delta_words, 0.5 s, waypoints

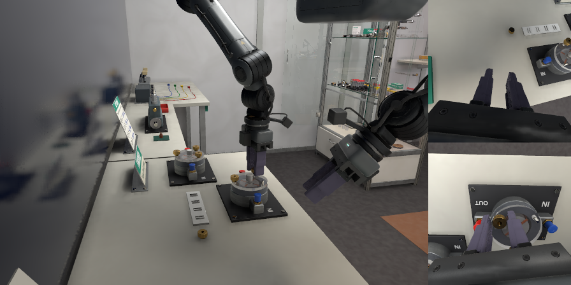R 114 367 832, 0 100 0, 38 0 -92, 30. L 190 293 554, -66 74 11, 17 1 99, 26. Base. Camera 1299, 0 33 95, 100 1 0

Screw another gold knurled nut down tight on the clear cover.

R right 1 up 1 ccw 5 close 30 L right 0 B500500500
